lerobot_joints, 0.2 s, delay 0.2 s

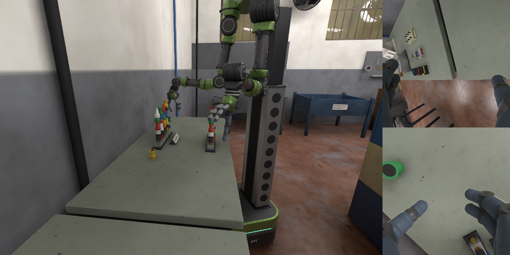R joints 26 1 94 -8 -66 -163, 460 -410 131, -12 12 -99, -74 65 17, 53, tips 0 -35 145, 12 34 147, -12 34 147. L joints 43 -6 116 0 -105 0, 405 523 242, 52 49 -70, -51 -47 -72, 126, tips 0 75 145, 12 -74 147, -12 -74 147. Torso joints 800. Base. Camera 661 1187 462, -20 -93 -29, -98 21 0
{"right_j1.pos": 25.7, "right_j2.pos": 1.4, "right_j3.pos": 94.1, "right_j4.pos": -8.3, "right_j5.pos": -66.2, "right_j6.pos": -162.5, "right_grip.pos": 42, "right_thumb_x.pos": 0.0, "right_thumb_y.pos": -35.4, "right_thumb_z.pos": 145.2, "right_index_x.pos": 11.5, "right_index_y.pos": 34.3, "right_index_z.pos": 147.0, "right_middle_x.pos": -11.5, "right_middle_y.pos": 34.1, "right_middle_z.pos": 146.7, "left_j1.pos": 42.9, "left_j2.pos": -6.0, "left_j3.pos": 116.5, "left_j4.pos": -0.3, "left_j5.pos": -104.7, "left_j6.pos": -0.2, "left_grip.pos": 100, "left_thumb_x.pos": 0.0, "left_thumb_y.pos": 75.2, "left_thumb_z.pos": 145.4, "left_index_x.pos": 11.5, "left_index_y.pos": -74.1, "left_index_z.pos": 146.5, "left_middle_x.pos": -11.5, "left_middle_y.pos": -74.1, "left_middle_z.pos": 146.5, "t1.pos": 800.0, "forward.pos": 0.0, "left.pos": 0.0, "turn_left.pos": 0.0}

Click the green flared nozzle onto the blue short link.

{"right_j1.pos": 33.1, "right_j2.pos": 14.5, "right_j3.pos": 69.7, "right_j4.pos": -9.6, "right_j5.pos": -54.1, "right_j6.pos": -161.9, "right_grip.pos": 42, "right_thumb_x.pos": 0.0, "right_thumb_y.pos": -35.7, "right_thumb_z.pos": 145.4, "right_index_x.pos": 11.5, "right_index_y.pos": 35.2, "right_index_z.pos": 146.9, "right_middle_x.pos": -11.5, "right_middle_y.pos": 34.8, "right_middle_z.pos": 146.7, "left_j1.pos": 43.0, "left_j2.pos": -6.1, "left_j3.pos": 116.5, "left_j4.pos": -0.2, "left_j5.pos": -104.7, "left_j6.pos": -0.2, "left_grip.pos": 100, "left_thumb_x.pos": 0.0, "left_thumb_y.pos": 75.2, "left_thumb_z.pos": 145.4, "left_index_x.pos": 11.5, "left_index_y.pos": -74.1, "left_index_z.pos": 146.5, "left_middle_x.pos": -11.5, "left_middle_y.pos": -74.1, "left_middle_z.pos": 146.5, "t1.pos": 800.0, "forward.pos": -0.1, "left.pos": -0.1, "turn_left.pos": 0.0}
